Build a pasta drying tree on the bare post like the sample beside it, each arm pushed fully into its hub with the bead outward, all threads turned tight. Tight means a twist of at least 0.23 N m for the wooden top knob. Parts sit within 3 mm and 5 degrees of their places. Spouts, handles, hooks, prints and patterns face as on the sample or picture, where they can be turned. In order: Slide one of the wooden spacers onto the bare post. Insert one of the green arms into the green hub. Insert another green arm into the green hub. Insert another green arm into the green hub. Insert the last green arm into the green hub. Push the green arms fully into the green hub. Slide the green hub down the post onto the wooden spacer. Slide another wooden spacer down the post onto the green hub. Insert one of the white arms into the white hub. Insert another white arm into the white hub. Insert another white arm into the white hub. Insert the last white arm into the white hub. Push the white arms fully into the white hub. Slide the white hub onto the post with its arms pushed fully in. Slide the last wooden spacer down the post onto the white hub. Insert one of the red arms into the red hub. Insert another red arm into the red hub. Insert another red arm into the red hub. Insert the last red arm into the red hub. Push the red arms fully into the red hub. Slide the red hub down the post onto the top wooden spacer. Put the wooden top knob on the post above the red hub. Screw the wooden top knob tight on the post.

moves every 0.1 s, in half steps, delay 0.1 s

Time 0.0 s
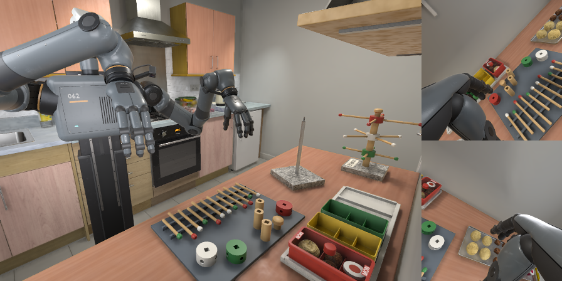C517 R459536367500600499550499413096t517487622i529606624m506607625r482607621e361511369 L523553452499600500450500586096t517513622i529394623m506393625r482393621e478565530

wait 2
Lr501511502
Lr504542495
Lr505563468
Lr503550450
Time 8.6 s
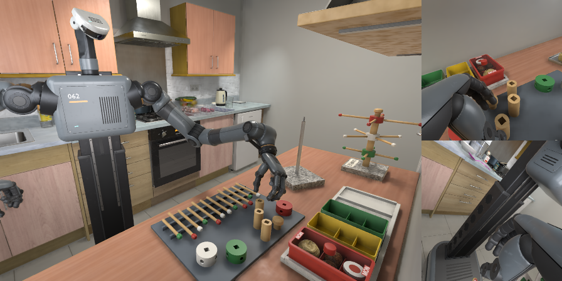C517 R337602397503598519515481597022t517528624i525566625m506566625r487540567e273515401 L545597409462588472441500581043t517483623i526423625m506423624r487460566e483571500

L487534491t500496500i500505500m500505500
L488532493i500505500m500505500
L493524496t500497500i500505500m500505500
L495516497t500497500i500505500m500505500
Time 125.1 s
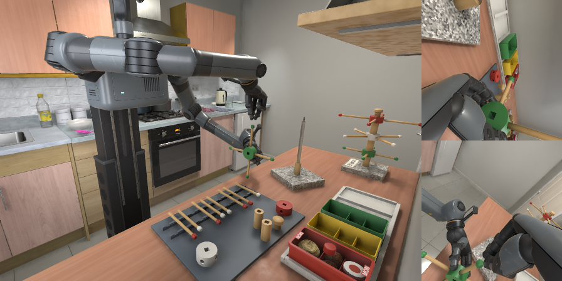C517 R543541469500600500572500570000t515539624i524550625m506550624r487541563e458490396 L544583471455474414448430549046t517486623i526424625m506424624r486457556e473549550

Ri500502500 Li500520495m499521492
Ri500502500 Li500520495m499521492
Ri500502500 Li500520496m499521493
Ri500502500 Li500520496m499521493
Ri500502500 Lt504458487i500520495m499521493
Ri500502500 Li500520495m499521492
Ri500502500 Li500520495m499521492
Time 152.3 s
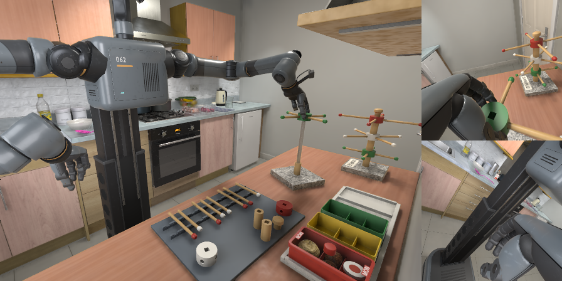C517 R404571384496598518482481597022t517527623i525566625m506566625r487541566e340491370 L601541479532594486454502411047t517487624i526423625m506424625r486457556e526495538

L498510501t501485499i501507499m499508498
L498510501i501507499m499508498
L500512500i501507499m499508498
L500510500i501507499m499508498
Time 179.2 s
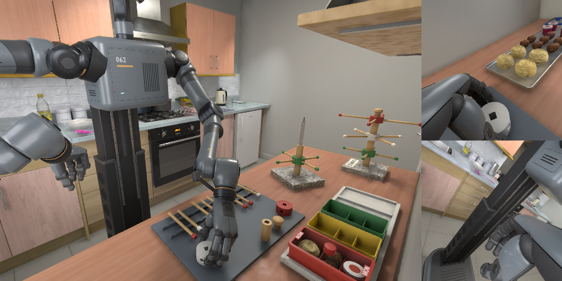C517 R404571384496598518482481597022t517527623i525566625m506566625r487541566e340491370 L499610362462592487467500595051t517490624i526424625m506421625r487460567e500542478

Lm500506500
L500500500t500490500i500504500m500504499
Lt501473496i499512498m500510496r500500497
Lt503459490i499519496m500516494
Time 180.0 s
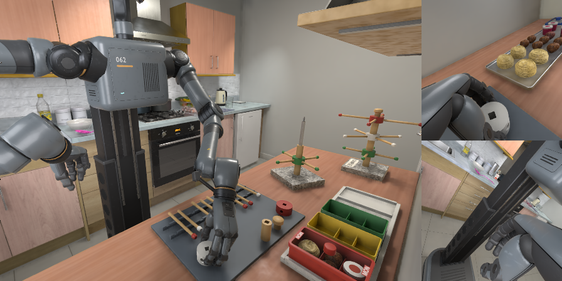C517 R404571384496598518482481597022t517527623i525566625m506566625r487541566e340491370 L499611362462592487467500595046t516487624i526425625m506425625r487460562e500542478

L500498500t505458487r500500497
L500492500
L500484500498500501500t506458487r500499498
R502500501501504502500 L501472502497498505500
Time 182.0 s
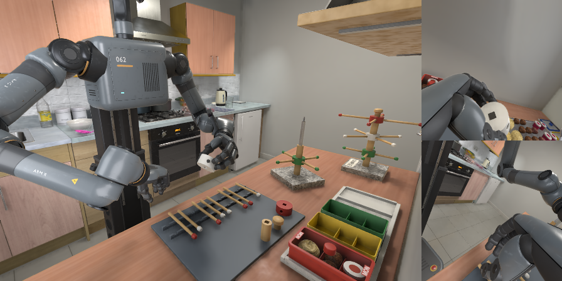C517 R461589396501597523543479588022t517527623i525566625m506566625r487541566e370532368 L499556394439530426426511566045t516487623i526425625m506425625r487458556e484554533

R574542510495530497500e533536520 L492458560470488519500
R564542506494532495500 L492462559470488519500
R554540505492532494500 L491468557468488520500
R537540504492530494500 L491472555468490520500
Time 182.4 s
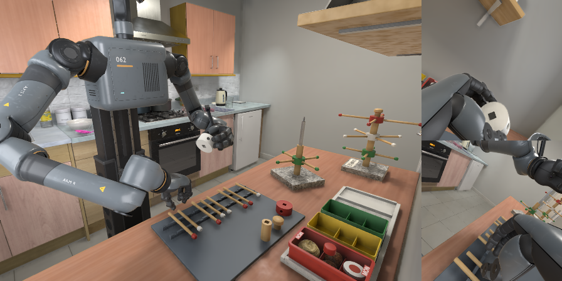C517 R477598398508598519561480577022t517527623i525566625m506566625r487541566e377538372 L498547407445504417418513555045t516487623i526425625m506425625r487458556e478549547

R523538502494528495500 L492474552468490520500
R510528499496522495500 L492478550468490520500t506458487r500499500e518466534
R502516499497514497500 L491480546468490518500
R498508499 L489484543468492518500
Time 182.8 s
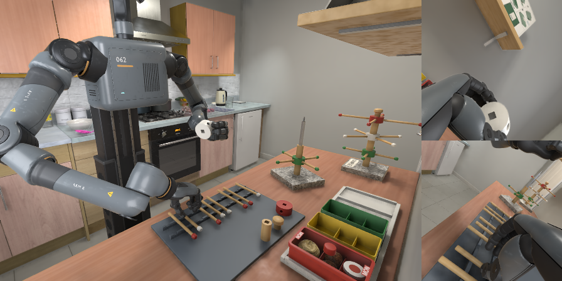C517 R482605398514598513573481565022t517527623i525566625m506566625r487541566e375541375 L497541418453477415412513545045t517487624i526425625m506425625r486457556e482541556

L492486538468492518500
L493490533468494518500
L494492531466494518500
L493494527466494518500
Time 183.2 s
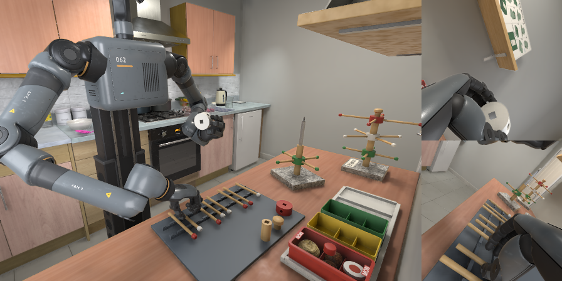C517 R482605398514598513574481564022t517527623i525566625m506566625r487541566e375541375 L495537426461455420408511538045t517487624i526425625m506425625r486457556e482540557

L492494523466494520500
L494498516466496520500
L495500512468496518500
L496500507470498517500
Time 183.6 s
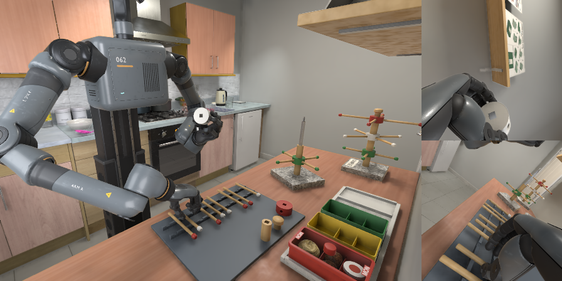C517 R482605398514598513574481565022t517527623i525566625m506566625r487541566e375541375 L494536432473431433405507532045t517487623i526425625m506425625r486457556e479545553

L497500505471498517500
L497502503477498513500
L498502501486500508500
L499500498493500504500
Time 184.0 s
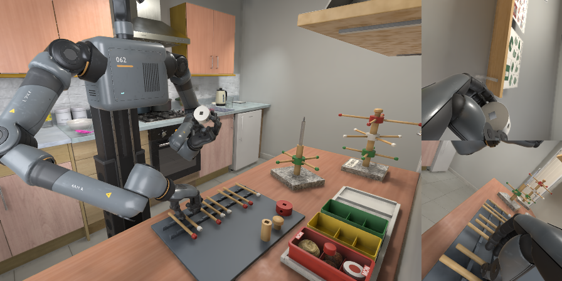C517 R482605398514598513574481565022t517527623i525566625m506566625r487541566e375541375 L494535433483415449404502529045t517487623i526425625m506425625r486457556e475551545

hold
hold
hold
R501502502t500502500i500497500m500498500
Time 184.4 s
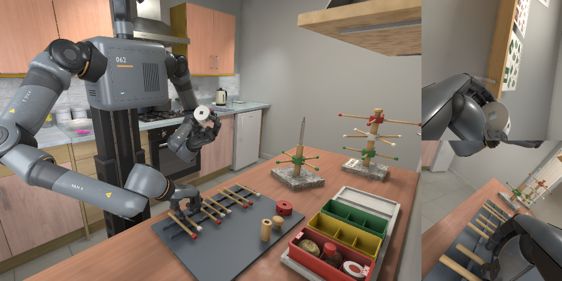C517 R482605398514598513574481565022t517527623i525566625m506566625r487541566e375541375 L494535433484414451404501529045t517487623i526425625m506425625r486457556e475551545

R501504502t501505499i500496499m500498499
R500506500t500502500i500497500m500498500
R500508500t500501500i500498500
R500508500t500505499i500497499m500498499r500500499
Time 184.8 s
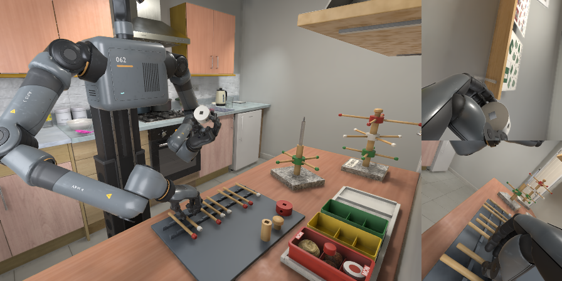C517 R482607398514598513574481564017t517530623i525563625m506564624r487541566e375542375 L494535433484414451404501529045t517487624i526425625m506425625r486457556e475551545

R500508500t500499500i500499500m500501500r500500501
R500508500t500503499i500497499m500498499r500499500
R498508501t500499501i500501501m500499501r500500501
R500508500t500501500i500499500m500500501
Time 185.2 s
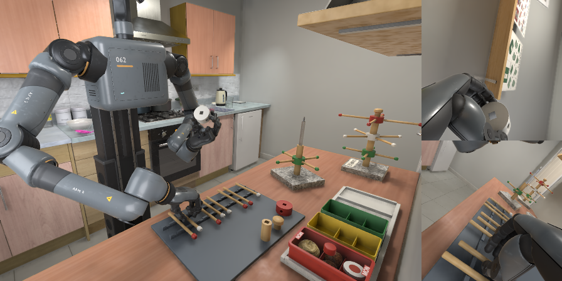C517 R482609398514598513574481565013t517533623i525560624m506562624r487540566e376542376 L494535433484414451404501529045t517487623i526425625m506425625r486457556e475551545

R500508500t501506499i500497499m500498499r500500498
R500508500t500500501i500501500m500499500r500499500
R500506500r500500501
R500506500t499497501r500500501
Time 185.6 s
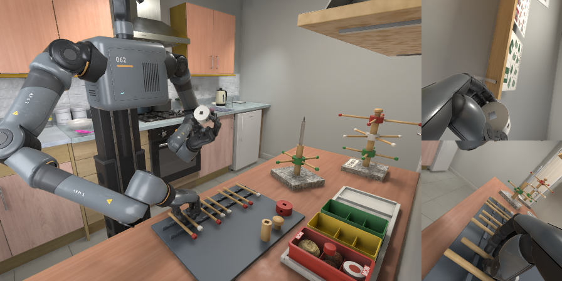C517 R482610398514598513574481565012t517533624i525561624m506562624r487540566e376543377 L494535433484414451404501529045t517487623i526425625m506425625r486457556e475551545

R500506500
R500506500
R498506501
R500500500t500499500
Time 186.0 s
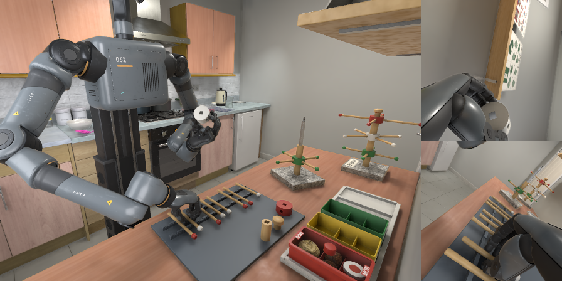C517 R482611398514598513574481565013t517533624i525562625m506562625r487540567e376543377 L493535433484414451404501529045t517487623i526425625m506425625r486457556e475551545

hold
hold
hold
hold
Lt504458487
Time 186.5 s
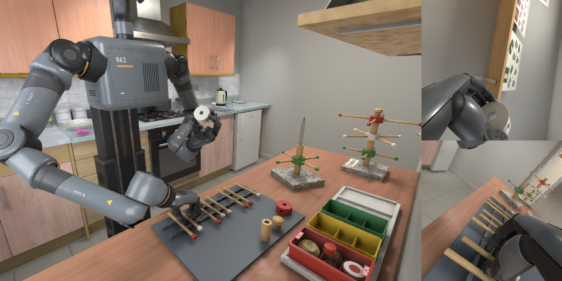C517 R482611398514598513574481565013t517532624i525562625m506562625r487540567e376543377 L494535433484414451404501529045t517487623i526425625m506425625r486457556e475551545

hold
R499498502t500499500
R499496502
hold
hold
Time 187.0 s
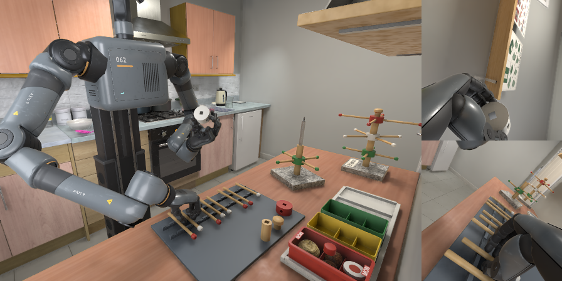C517 R482610398514598513574481565014t517531624i525562625m506562625r487540567e376543377 L494535433484414451404501529045t517487623i526425625m506425625r486457556e475551545

Rt500502500i500498500m500498500
Rt500505500i500495500m500495500
Rt500505500m500495500
Rt500505500i499494500m500495500
Rt500504499i500498499m500498499
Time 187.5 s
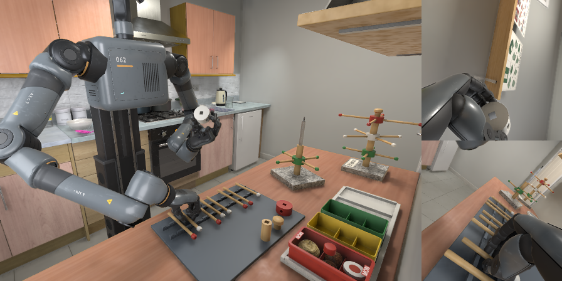C517 R482610398514598513574481565007t517535624i524558625m506558625r487540567e376543377 L494535433484414451404501529045t517487623i526425625m506425625r486457556e475551545

Rt502519492i499491496m500492495r500500498
Rt505533484i499484493m500485492r500500497
Rt506538479i498480491m500482490r500500497
Rt506536480r500500497
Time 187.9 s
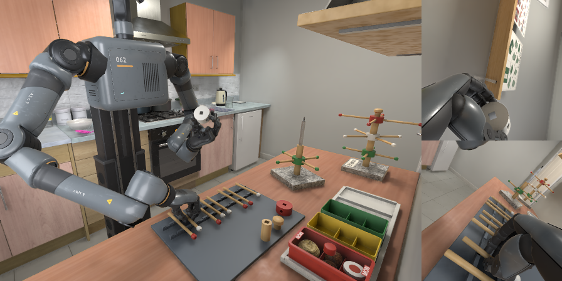C517 R482610398514598513574481565003t517537623i524557624m506557624r487540564e376543377 L494535433484414451404501529045t517487623i526425625m506425625r486457556e475551545

Rt506536480m500482490r500500497
Rr500500497
Rr500500497
hold
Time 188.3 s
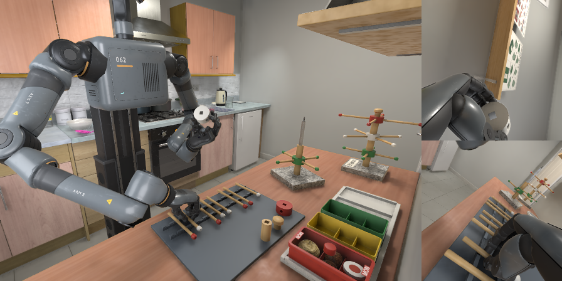C517 R482610398514598513574481565003t516538623i524557624m506557624r487540560e376543377 L494535433484414451404501529045t517487623i526425625m506425625r486457556e475551545

Rr500501497
R500494500
R500488500
R500478500r500501499
R500466500501500498500
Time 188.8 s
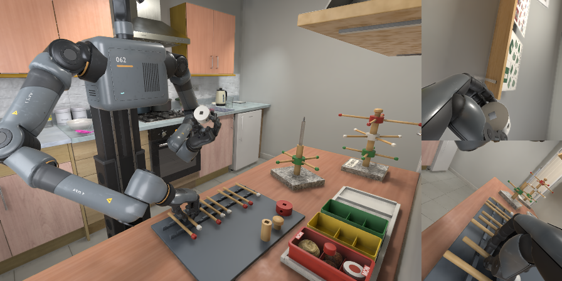C517 R482609398514598513574481565003t516538623i524557625m506557624r487541557e375542376 L494535433484414451404501529045t517487623i526425625m506425625r486457556e475551545

R502458499513502494500
R501454498525504493500
R507448496530506489500
R511440495532506489500
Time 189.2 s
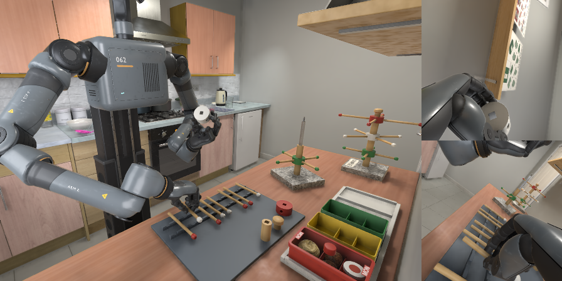C517 R482599398519595524574470560003t516538623i524557625m506557624r487542557e373542377 L494535433484414451404501529045t517487623i526425625m506425625r486457556e475551545

R516434497535506490500
R521428500535506490500
R530422502533506491500
R535418505533508491500
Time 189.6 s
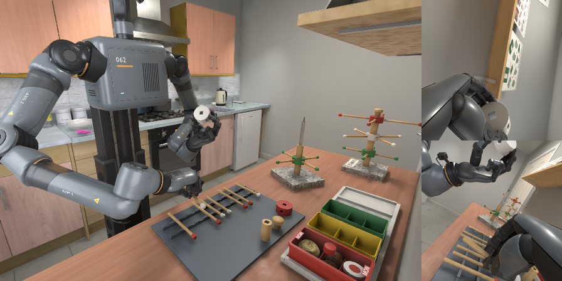C517 R486584399527585546574451547003t516538623i524557625m506557624r487542557e373544378 L494535433484414451404501529045t517487623i526425625m506425625r486457556e475551545

R538418510533508492500
R541418513533506492500t506535481i498479490r500501500
R544420516533508492500e530518516
R545422520533508492500e531520522
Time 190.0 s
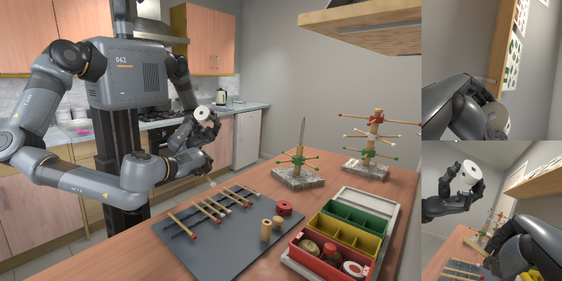C517 R495565401535569563572437529003t516538623i524557624m506557624r486543557e379546380 L494535433484414451404501529045t517487623i526425625m506425625r486457556e475551545

R543430527533508492500
R540440530533510492500
R530456537532510495500
R519468538530510496500
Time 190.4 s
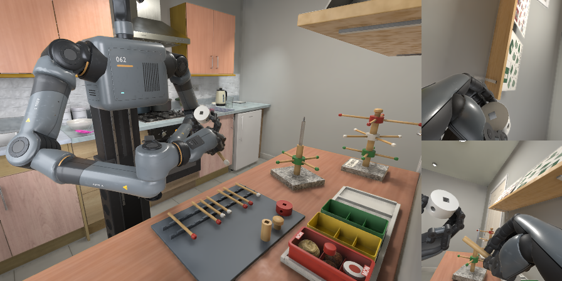C517 R504551407541553574571430511003t516538623i524557624m506557624r486543557e384550384 L494535433484414451404501529045t517487623i526425625m506425625r486457556e475551545

R509482533522508496500 Lt503458488
R500494523514506498500
hold
R499500502
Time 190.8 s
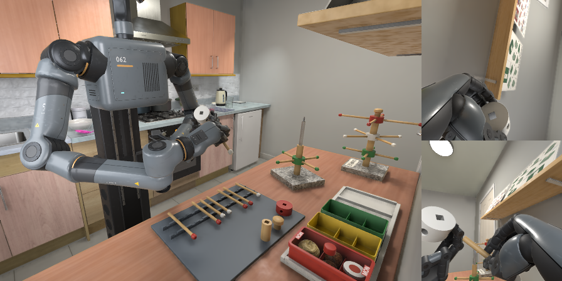C517 R506546414547539580569428495003t516538623i524557624m506557624r486543557e384554392 L494535433484414451404501529045t516487623i526425625m506425625r486457556e475551545

hold
hold
R501500502499498498500
R500498506499496496500
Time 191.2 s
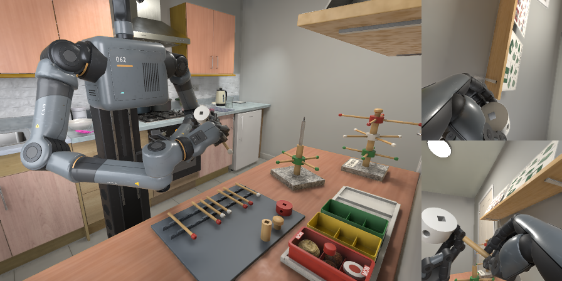C517 R506546414547538580569428494003t516538623i524557624m506557624r486543557e384554392 L494535433484414451404501529045t515487623i526425625m506425625r486457556e475551545

R499496511498494492500
R500494515497494488500 Lt506458488
R498492515497494490500
R495492512498496494500
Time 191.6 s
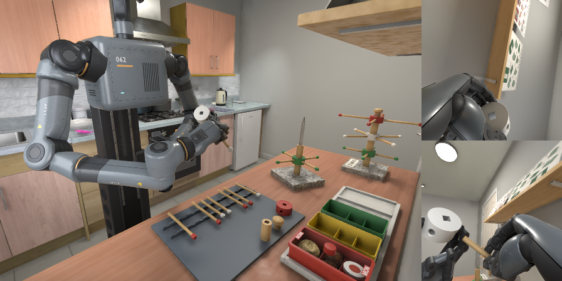C517 R506545416546537581565424497003t516538623i524557624m506557624r486543557e385555393 L494535433484414451404501529045t516487623i526425625m506425625r486457556e475551545

R496494507
R497498505499498498500
hold
hold
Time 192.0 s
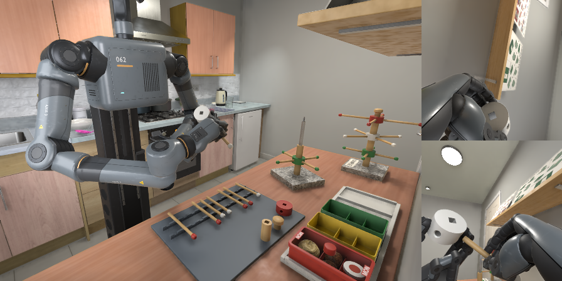C517 R505544418545536582563422500003t516538623i524557624m506557624r486543557e385555394 L494535433484414451404501529045t516487623i526425625m506425625r486457556e475551545

hold
R498498501
R496496501499502502500
R494496502
R493494504
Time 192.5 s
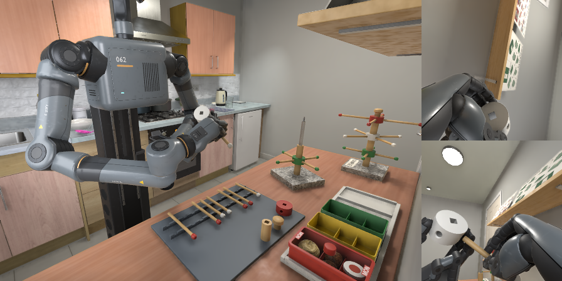C517 R505544418545537581563423500003t516538623i524557624m506557624r486543557e384555393 L494535433484414451404501529045t516487623i526425625m506425625r486457556e475551545

R493494506
R496494507
R496494507
R494494508
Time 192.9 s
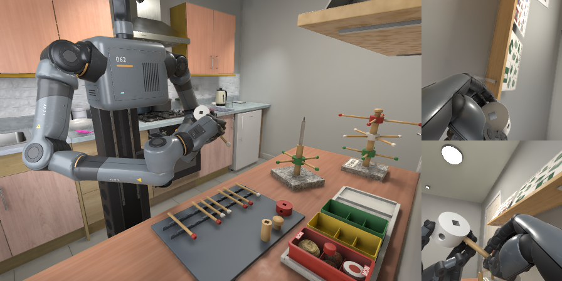C517 R504543419546537581564423500003t516538623i524557624m506557624r486543557e383555393 L494535433484414451404501529045t517488624i526425625m506426625r486457556e475551545

hold
R495494506
hold
hold
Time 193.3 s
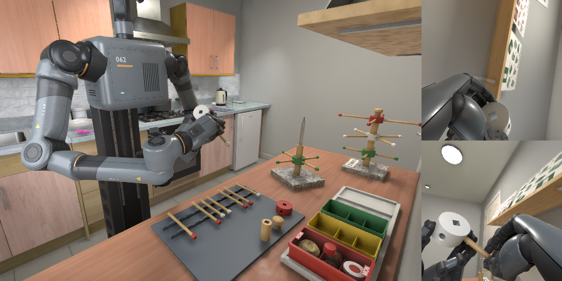C517 R504543419546537581564423499003t516538623i524557624m506556624r486543557e383555393 L493535434484414451404501529045t518488624i526426625m506426625r486457556e475551545

hold
R494494508
R493494510502500499500
R490496509504504505500t508535482i498478490 Lt503456487m500520493
R488498508506510513500
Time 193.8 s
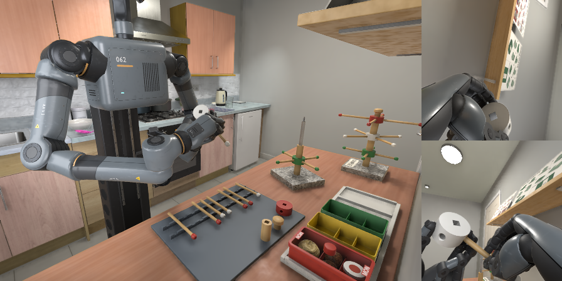C517 R503542419546537580564423499003t516538623i524557624m506557624r486543557e382555393 L493534434484414451404502529046t519489624i526427625m506427625r486457556e475551545

R486498508506510515500
R488498508505508511500
R496494507499498498500
R504490507496488485500 Lt499455487i499520494m500518493
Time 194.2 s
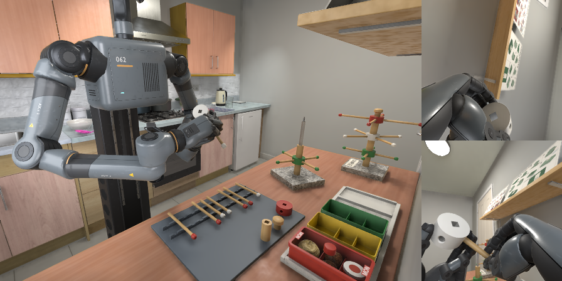C517 R501543420549539578571430491003t516537623i524556625m506557624r486543557e376554393 L493534434484414451404501529046t521490624i526427624m506428625r486457556e475551545

R510488507494480479500e540510509
R511486509493478477500t508536480
R507486510493482477500
R503486510495488483500
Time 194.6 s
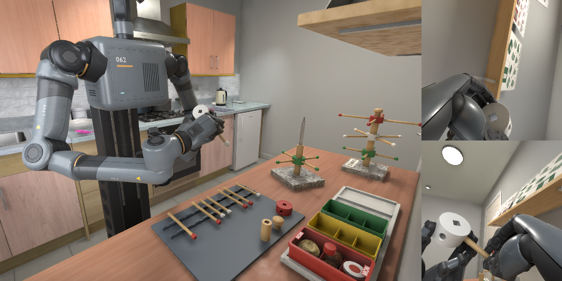C517 R503542420545537581562421501003t516537623i524556624m506556624r486543557e384555394 L493534434484414451404501529046t518490624i526428624m506428625r486457556e475551545

R496492507499496498500
R490498507503506512500
R485500506507512517500
R485500506507512517500
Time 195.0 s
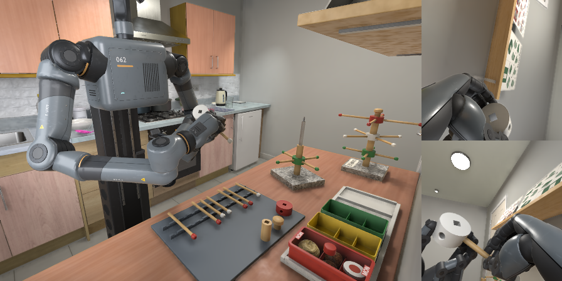C517 R504542420545537581561421502003t516537623i524556624m506556624r486543557e383555394 L493535434484414451404501529046t518490624i526428624m506428625r486457556e475551545

R489500505
R497498505499498498500
R504500501
R508500498501496496500
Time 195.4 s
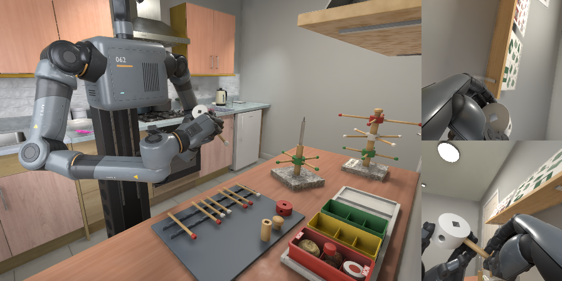C517 R503542420547538580565424498003t516537623i524556624m506556624r486543557e381555394 L493535434484414451404501529046t518490624i526428624m506428625r486457556e475551545

R504500499
R499500502499498498500
R497498503
hold
